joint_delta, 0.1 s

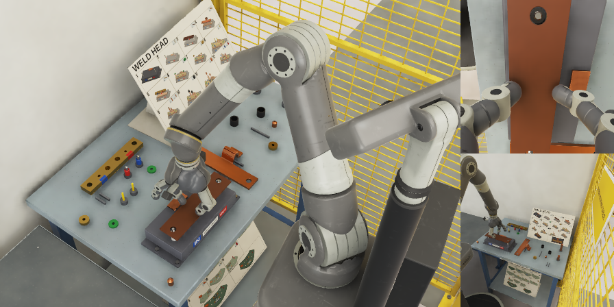R joints 41 24 31 129 -34 37 9, 460 -90 116, 1 -1 -100, 99 -15 1, 34, tips 0 -30 176, 30 95 176, 0 27 179, -30 95 177. Torso joints 832. Camera -68 748 1446, 29 -59 -75, -90 -44 0

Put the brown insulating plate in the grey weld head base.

R494507493501495491510486t500526490i500500500m500463483r500500500
